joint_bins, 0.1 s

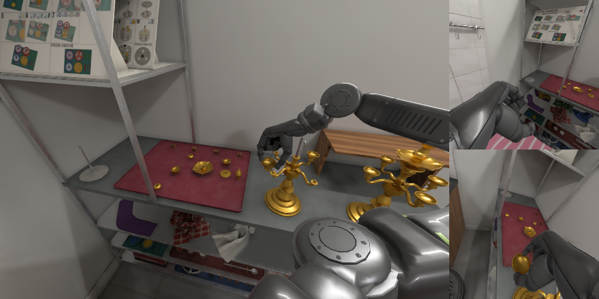R joints 69 135 -55 128 126 -57 0, 221 -433 293, 1 22 -98, 100 0 1, 24, tips 14 19 124, 15 71 126, 7 45 62, -10 43 56, -22 42 51. L joints 81 113 -58 125 140 -51 13, 301 319 365, 7 -70 -71, -98 10 -20, 40, tips 15 -20 124, 21 -74 125, 4 -74 125, -12 -75 122, -27 -77 109. Torso joints 324. Base. Head -47 33. Camera 57 -64 585, 56 -61 -56, -73 -68 1

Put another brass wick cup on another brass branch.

128 128 127 128 128 128 127 23 128 128 128 128 128 128 128 128 128 128 128 128 128 128 128 128 128 128 128 128 128 128 105 128 128 128 128 128 128 128 128 128 128 128 128 128 128 128 128 126 131 120 128 128
